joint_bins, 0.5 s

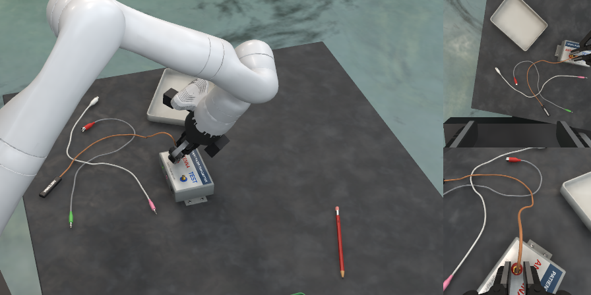R joints 11 42 17 79 -38 79 -48, 547 -175 911, -21 46 -86, 91 41 0, 15. L joints 32 27 -8 46 4 106 142, 458 39 1180, 0 0 -100, 0 -100 0, 85. Camera 37 -1129 1903, 40 63 -67, 86 -51 4

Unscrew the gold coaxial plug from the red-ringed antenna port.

139 96 142 194 90 64 78 44 128 128 128 128 128 128 128 255
